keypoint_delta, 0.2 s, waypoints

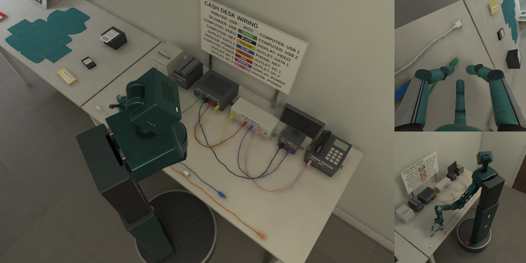R -447 1227 950, -54 67 51, 36 -37 86, 29, tips 0 -23 153, 20 11 153, -19 11 153. Base. Camera 1292, -2 85 53, 100 3 0

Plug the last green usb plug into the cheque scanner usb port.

R477525518501499502497502495i500500500m500500500 B500500500
